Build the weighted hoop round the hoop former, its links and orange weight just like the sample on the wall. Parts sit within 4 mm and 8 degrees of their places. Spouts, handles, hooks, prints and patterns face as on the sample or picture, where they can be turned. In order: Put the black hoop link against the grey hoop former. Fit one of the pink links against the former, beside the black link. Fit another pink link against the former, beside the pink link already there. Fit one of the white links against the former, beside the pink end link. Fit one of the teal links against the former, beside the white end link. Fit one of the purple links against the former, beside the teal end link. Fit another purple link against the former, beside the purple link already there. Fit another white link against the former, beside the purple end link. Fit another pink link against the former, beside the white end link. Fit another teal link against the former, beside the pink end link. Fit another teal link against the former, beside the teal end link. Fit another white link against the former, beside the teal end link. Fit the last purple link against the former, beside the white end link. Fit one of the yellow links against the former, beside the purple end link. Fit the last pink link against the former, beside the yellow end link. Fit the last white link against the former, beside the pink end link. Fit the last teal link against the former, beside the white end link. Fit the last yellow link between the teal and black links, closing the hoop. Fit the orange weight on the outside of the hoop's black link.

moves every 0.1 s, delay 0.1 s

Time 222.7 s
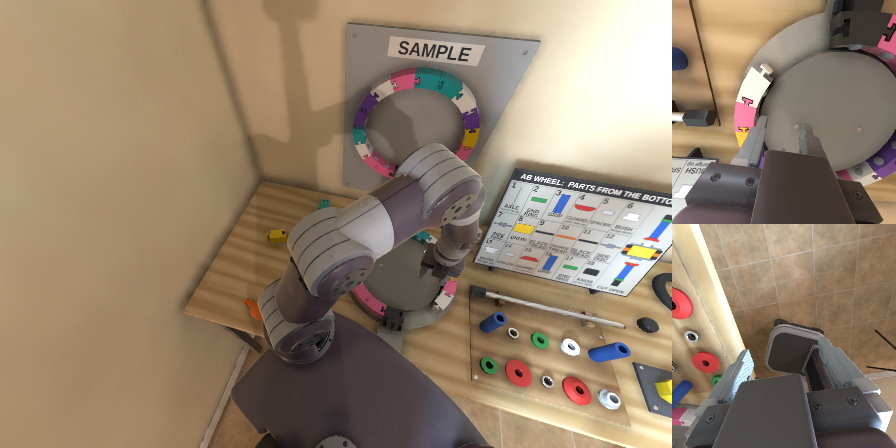C554 R617666219500600500474500403094e596542221 L568674333501600500404501528046e532560314 E540554

L467496533500460501500
L467498533500460500500
L467499534500460500500
L467499534500460501500
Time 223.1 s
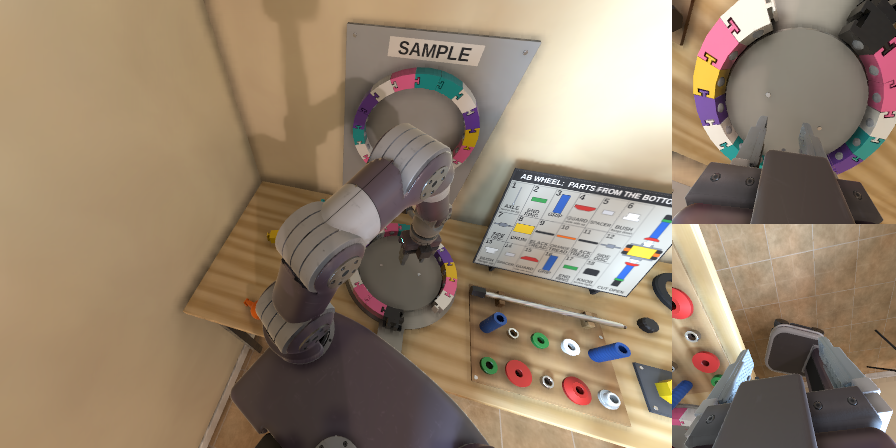C554 R617666219500600500474500403094e596542221 L555673347501600499405500470046e524559322 E540554

L468499534500460501500
L468500534501460501500
L467500534501460501500
L467499533500460500500
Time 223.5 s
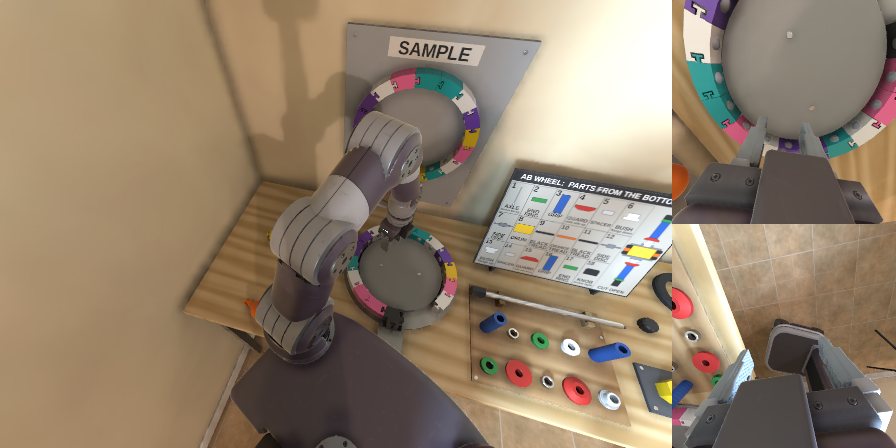C554 R617666219500600500474500403094e596542221 L544673360500600499432500427046e519559328 E540554

L467499533500460500500
L467500533501460501500
L467500534501460501500
L467500534500460500500
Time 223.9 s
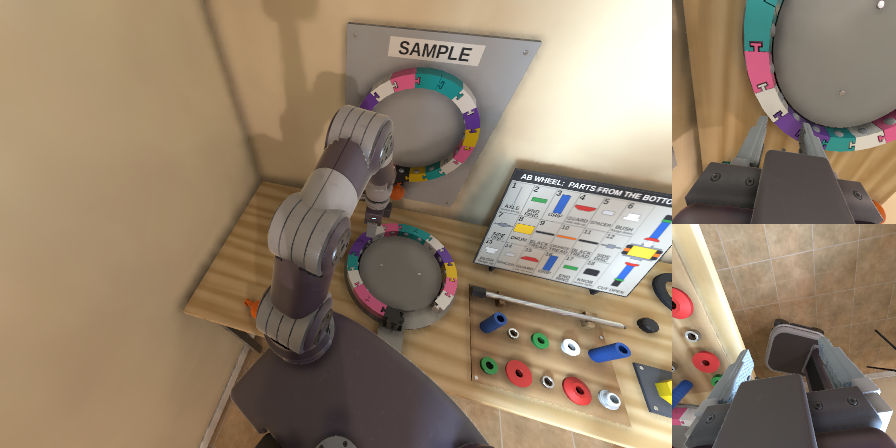C554 R617666219500600500474500403094e596542221 L528673375500600499491499400046e509562338 E540554

L467499533500460500500
L467499533501460501500
L467499533501460501500
L468499534500460500500
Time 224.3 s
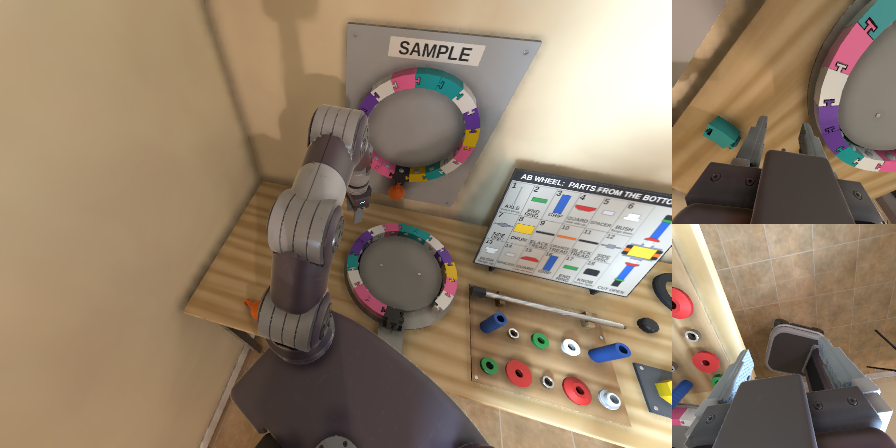C554 R617666219500600500474500403094e596542221 L515673389500600499548499412046e501566345 E540554

L468500533500460500500
L469501532501462501500
L471501530501464501500
L475502526501469500500
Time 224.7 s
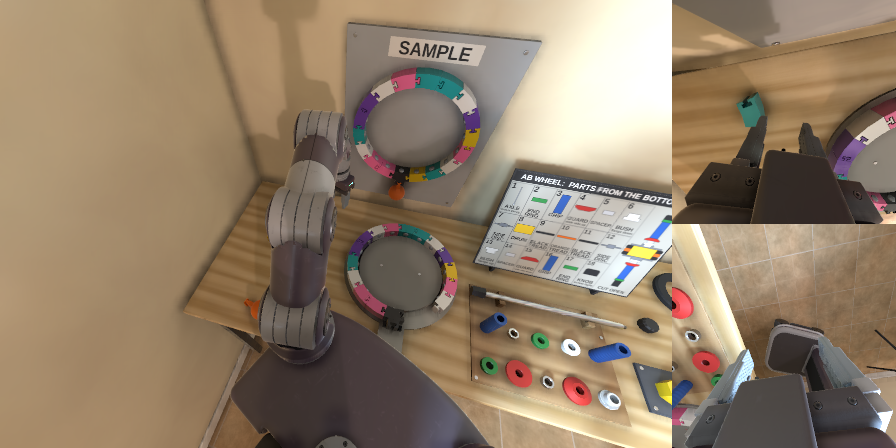C554 R617666219500600500474500403094e596542221 L502673403500600499588500453046e494573352 E540554

L479505520501475500500
L485507515501482500500
L491507509500488500500
L495504505500494500500
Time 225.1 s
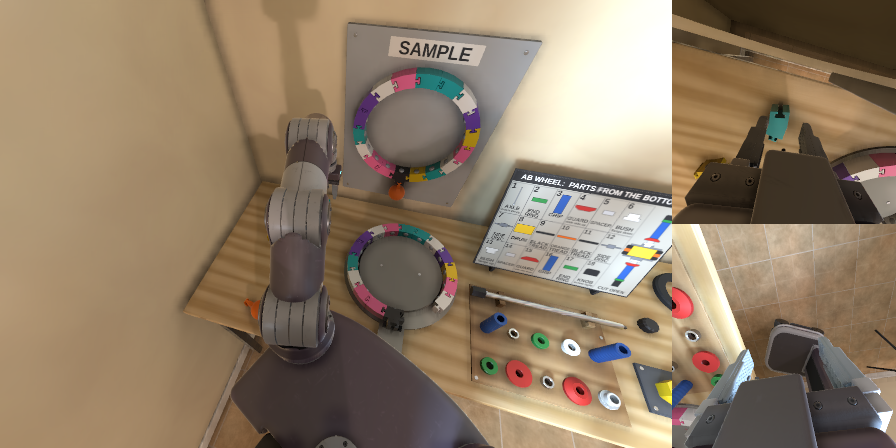C554 R617666219500600500474500403094e596542221 L494675411500600499599500485046e490579356 E540554

L498501501
L499499499501500500500
L500499499
hold
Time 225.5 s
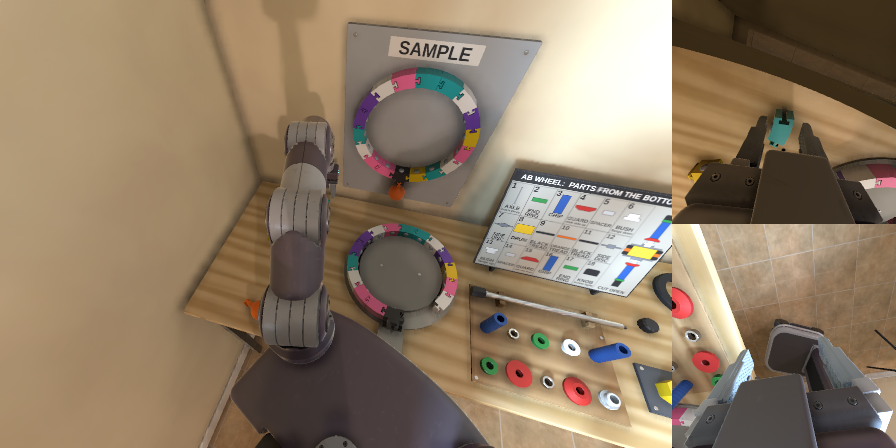C554 R617666219500600500474500403094e596542221 L493676412500600500599500488046e490579356 E540554

hold
hold
L501499499
L501499498
hold
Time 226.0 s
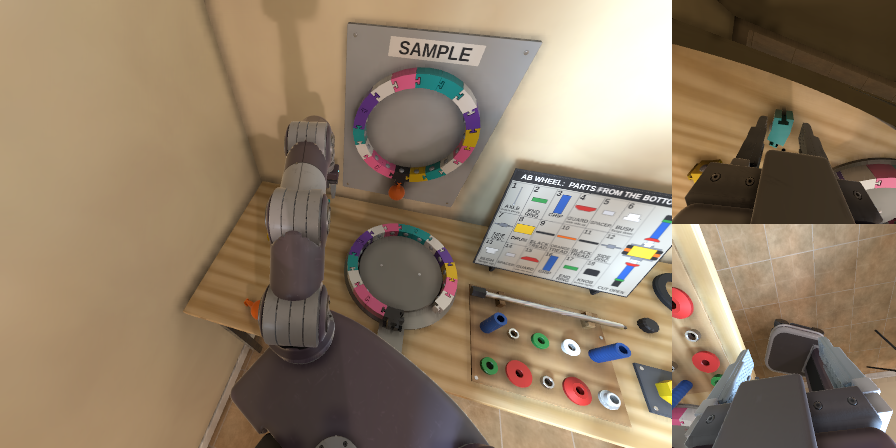C554 R617666219500600500474500403094e596542221 L493677412500600500599500488046e490579356 E540554

hold
hold
L500505500
L500512499
L500516499
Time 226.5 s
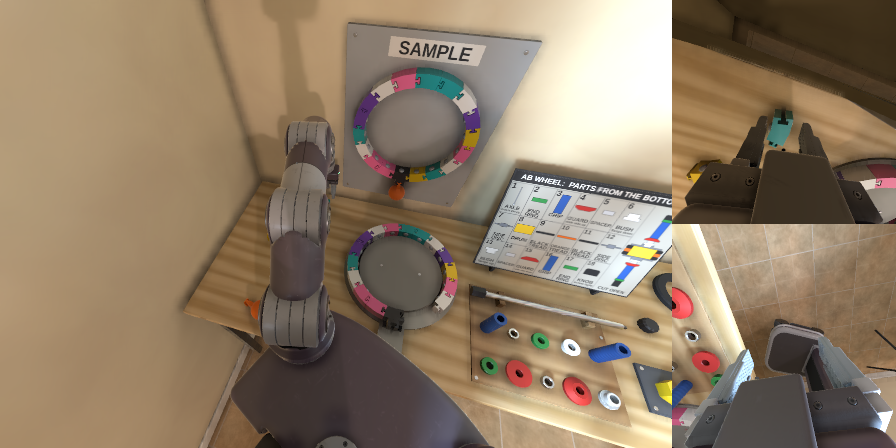C554 R617666219500600500474500403094e596542221 L493678412500600500599500488046e490581357 E540554

L500515499
L499513499
L499509499
hold
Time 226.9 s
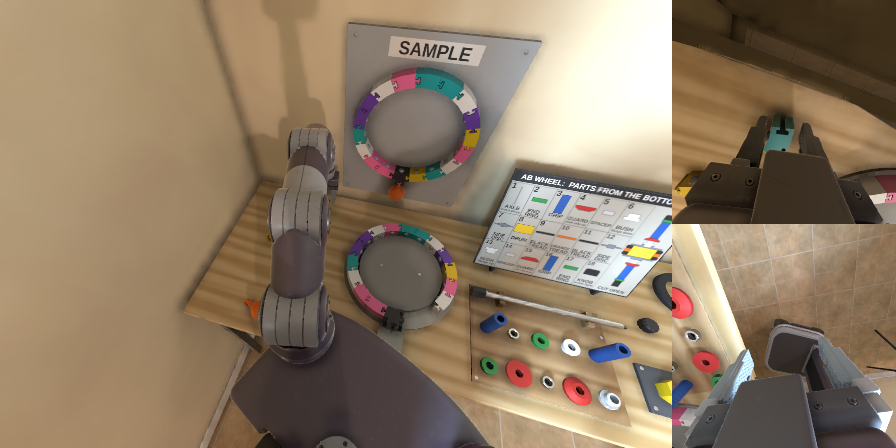C554 R617666219500600500474500403094e596542221 L493685412500600500599500488046e490585358 E540554

L500500499
hold
hold
L500499499500500500460
L500499499500500500460
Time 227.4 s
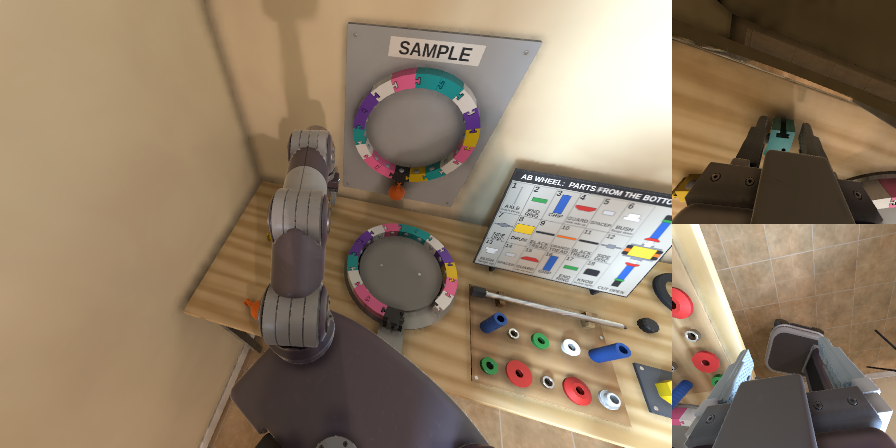C554 R617666219500600500474500403094e596542221 L493685412500600500599500488046e490585358 E540554

L500499500500500500465
hold
hold
hold
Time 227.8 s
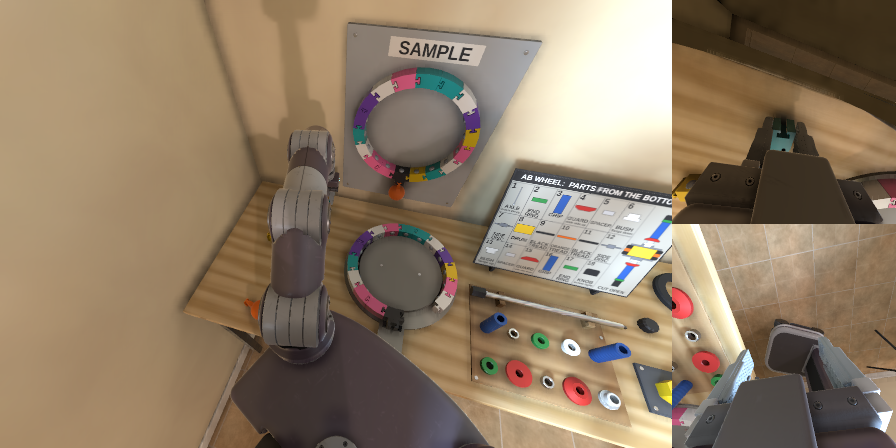C554 R617666219500600500474500403094e596542221 L493685412500600500599500488032e490586358 E540554

L499494499
L499486499
L500477499
L501471498500501500500
L505471493500502500500
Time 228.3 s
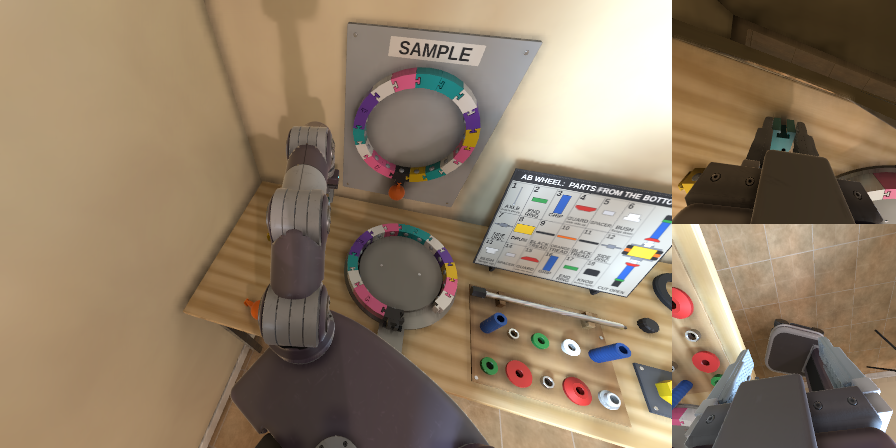C554 R617666219500600500474500403094e596542221 L493679412500600500599500488032e490579356 E540554

L510475486500503500500
L517481477500505500500
L525487468499508500500
L531493460499510500500
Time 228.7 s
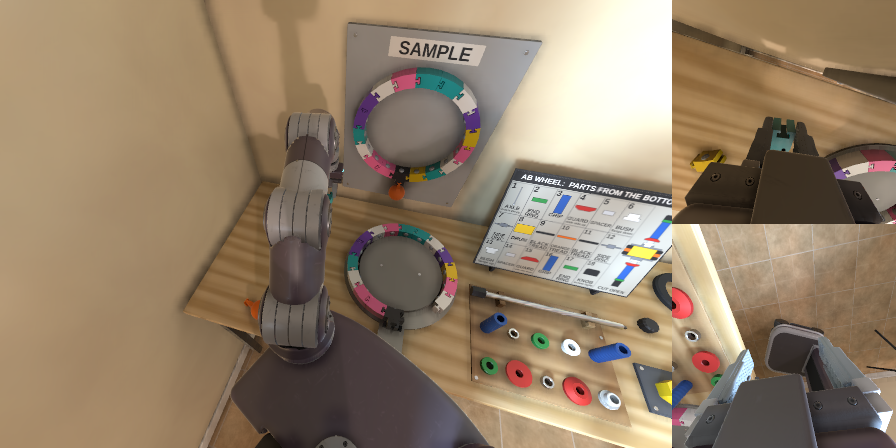C554 R617666219500600500474500403094e596542221 L499670405500600501598500482032e494569349 E540554

L535497454499511500500
L538499451499512500500
L539499449499513500500
L538499449499513499500
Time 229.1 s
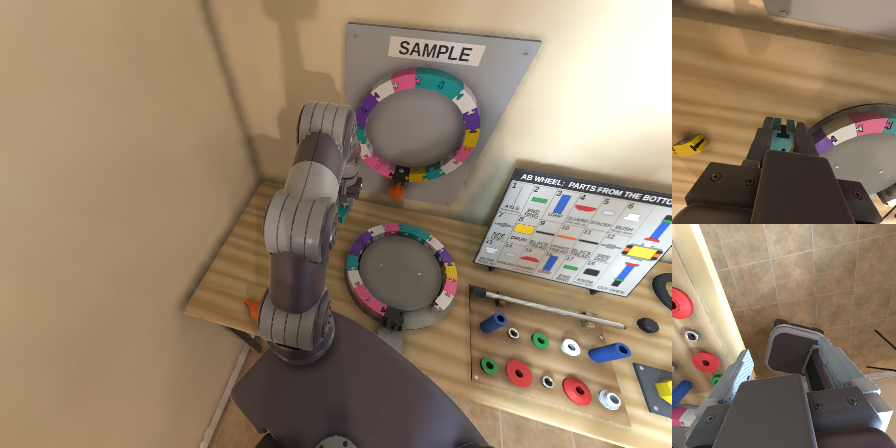C554 R617666219500600500474500403094e596542221 L512669389499600500595501468032e500562342 E540554

L538499450499512499500
L538500450499512499500
L538500450499512500500
L538500450499513500500
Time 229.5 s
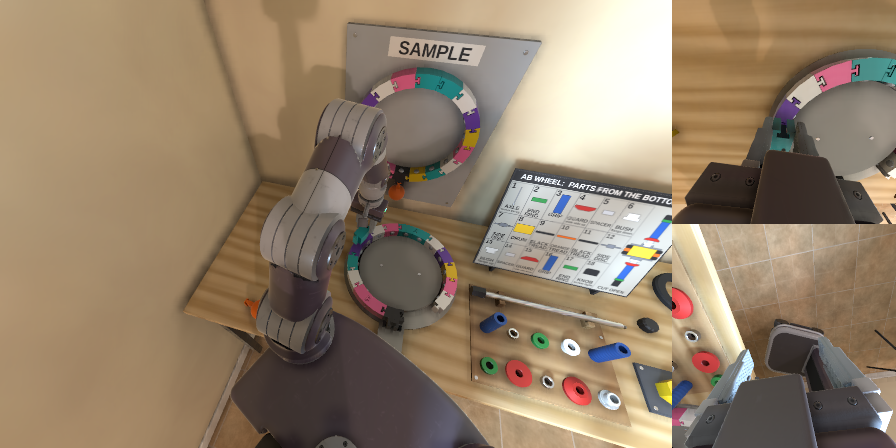C554 R617666219500600500474500403094e596542221 L530669365499600500586501450032e512555328 E540554

L539499450499513499500
L539499450499512499500
L538500449499512499500
L538500450499513499500
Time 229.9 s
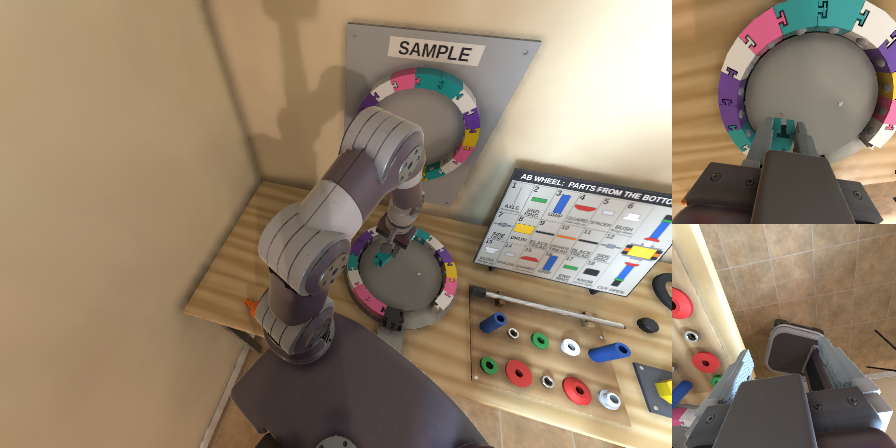C554 R617666219500600500474500403094e596542221 L547668344499600501576501435032e521553316 E540554

L539500450499513499500
L537500451499512499500
L535501454499511499500
L530503461499510499500
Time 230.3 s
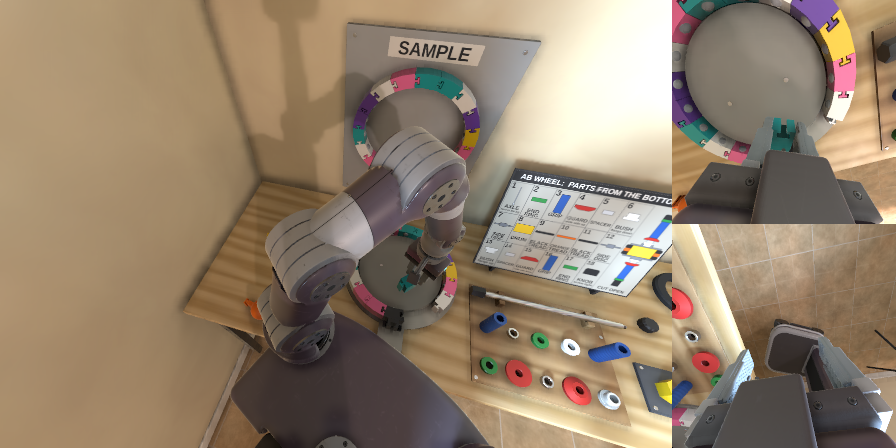C554 R617666219500600500474500403094e596542221 L562669324499600501563501422032e530554305 E540554

L524506468499508499500
L517508477499505499500
L511508485499503499500
L506506492499502500500
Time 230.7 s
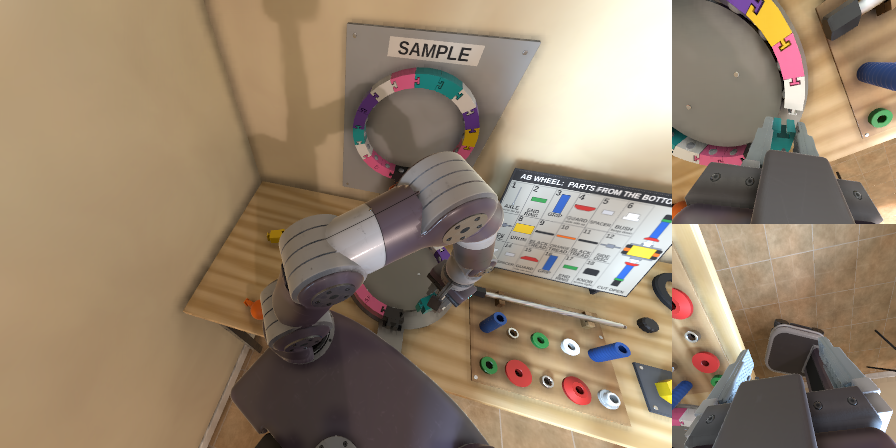C554 R617666220500600500474500403094e596542221 L572671312500600501555501416032e535557300 E540554

L502503497
hold
L499499500500500499500
hold
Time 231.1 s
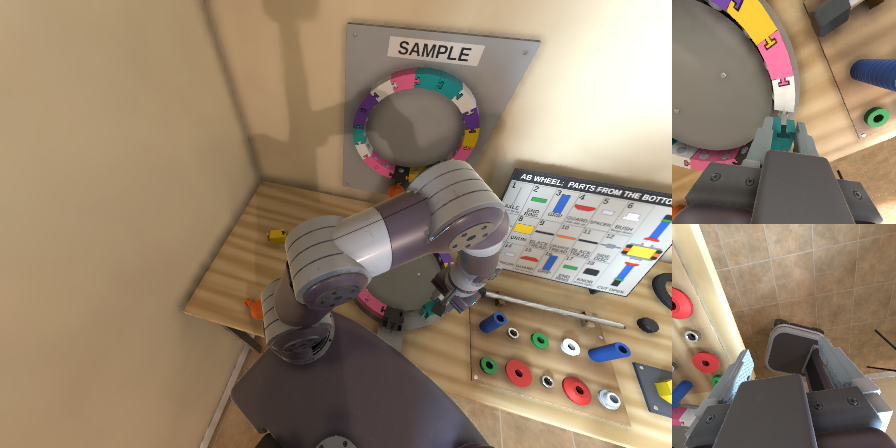C554 R617666219500600500474500403094e596542221 L573673310499600500554500416032e536558300 E540554

hold
L500501501
L501502502
L501502502500499500500
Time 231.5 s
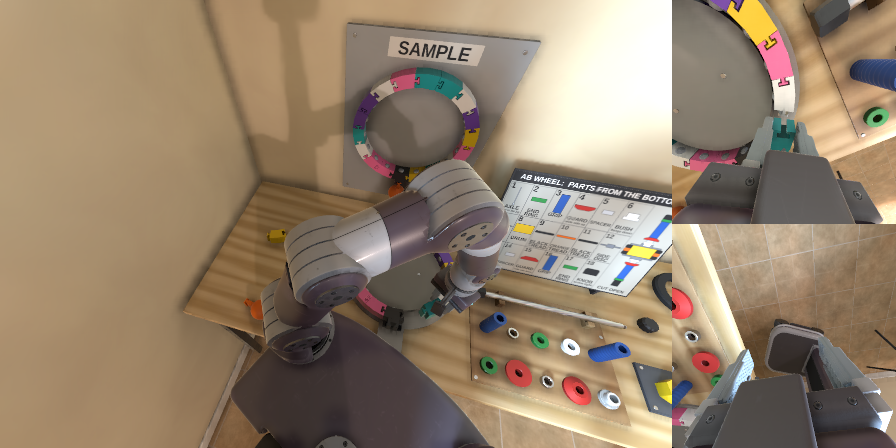C554 R617666219500600500474500403094e596542221 L573673311500600500554500416032e536558300 E540554

L500502502
L499502501
L499503500
L499503500
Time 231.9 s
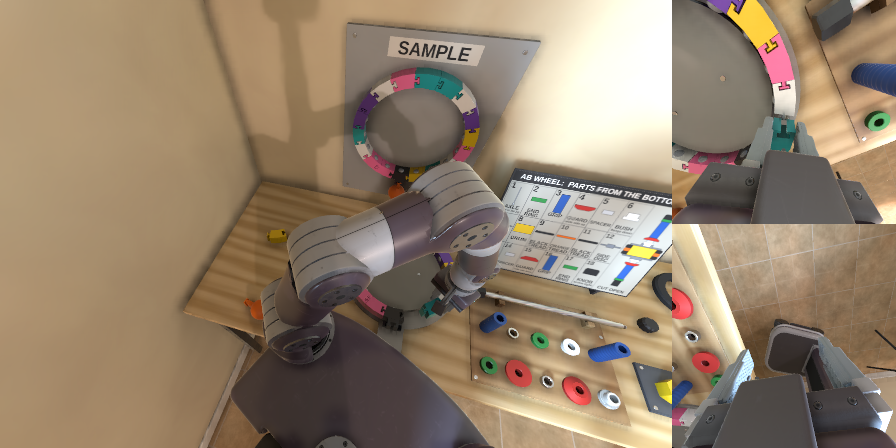C554 R617666219500600500474500403094e596542221 L574674311500600500555500416032e537559301 E540554

L499503500
hold
hold
L499502500
L499503500
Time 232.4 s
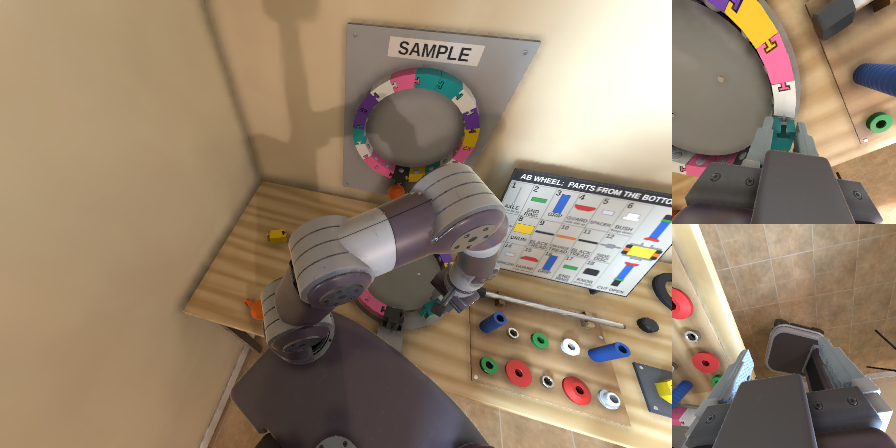C554 R617666220500600500474500403094e596542221 L574676311500600500555500416032e538560301 E540554

L498503501
L497502501500501500500
L496505501
L497509501
L497514501
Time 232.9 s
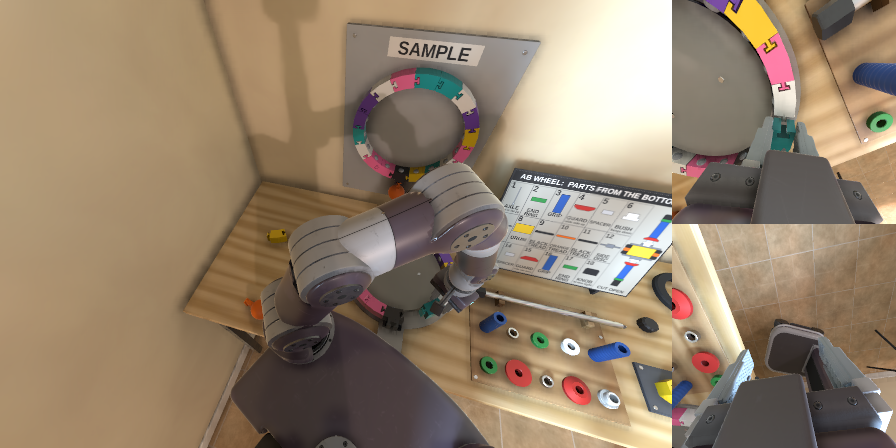C554 R617666220500600500474500403094e596542222 L574676312500600500554500416032e538560301 E540554

L497518501
L498518501
hold
L500510502
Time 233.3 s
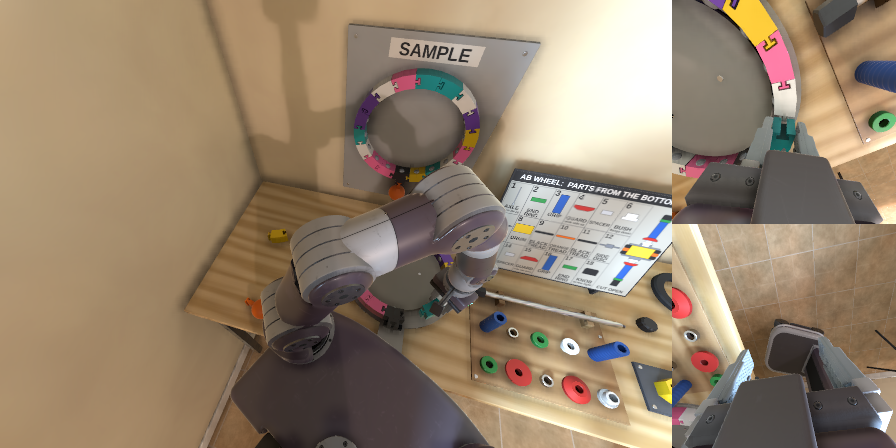C554 R617666220500600501474501403094e597542222 L574678312500600500554500416032e540562302 E540554

hold
L499499500500500500500
hold
hold
